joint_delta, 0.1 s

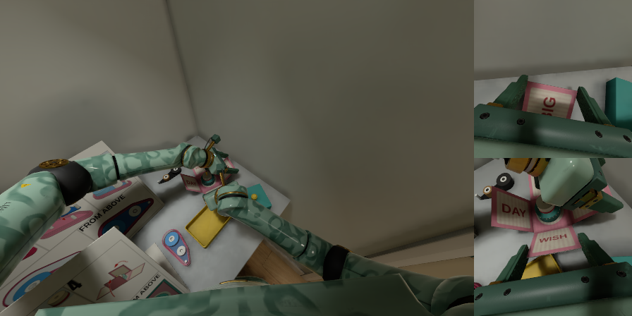R joints 21 5 -55 105 23 -91 -121, 427 47 57, 57 27 -78, 44 -90 0, 83. L joints 72 22 -100 74 -98 22 -26, 558 -9 54, 32 -67 -67, -90 -43 -1, 83. Torso joints 365. Base. Camera 133 -5 597, 64 -5 -77, -8 -100 0

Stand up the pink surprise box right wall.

R501500500500498501500495 L527445465445484570519495 B500500500
